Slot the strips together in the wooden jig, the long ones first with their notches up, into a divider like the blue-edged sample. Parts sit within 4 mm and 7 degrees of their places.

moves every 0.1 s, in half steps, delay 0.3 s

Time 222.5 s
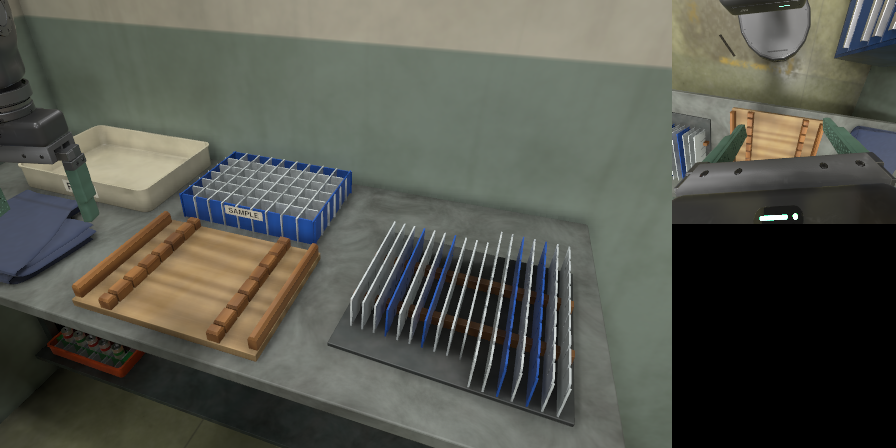C534 R410578369500600500401500511110e407489282

hold
B503497497
B510490490
R503500501 B520480481
B529471473
B535463467
B539458462
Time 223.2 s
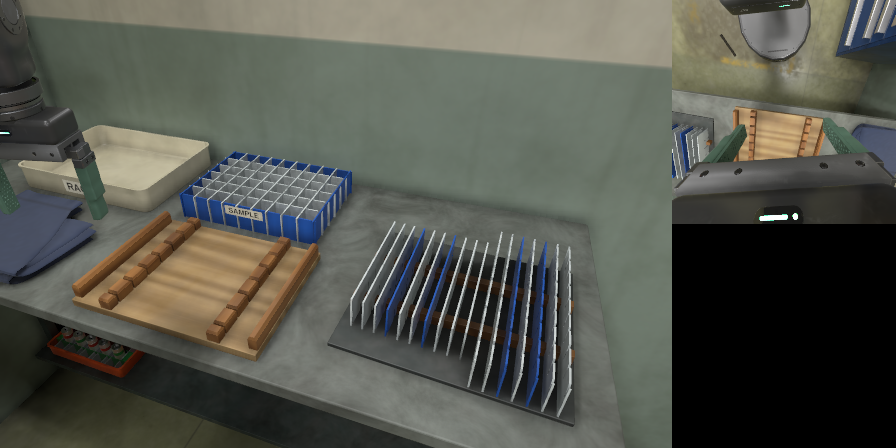C534 R417578372500600500401500514110e412489286

B541457460
B540458461
B537461464
B532467469
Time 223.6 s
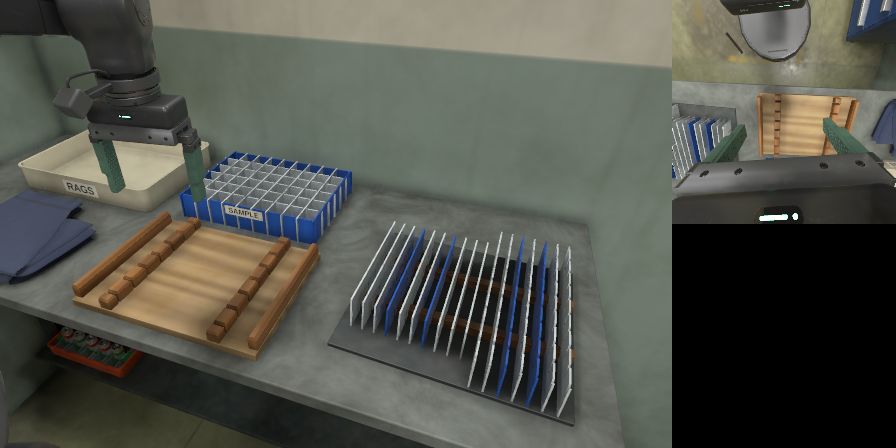C534 R450578385500600500403500525110e435489299

B525475476
B516484484
hold
hold
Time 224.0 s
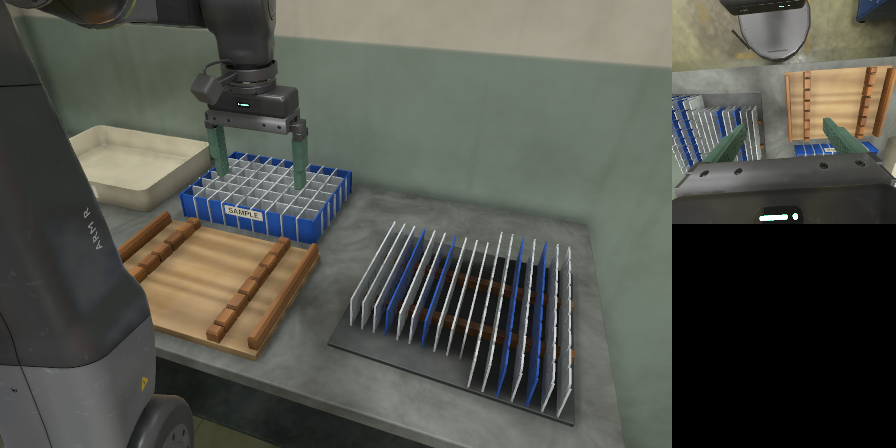C534 R479578393500600500406500534110e455489309

hold
hold
hold
hold
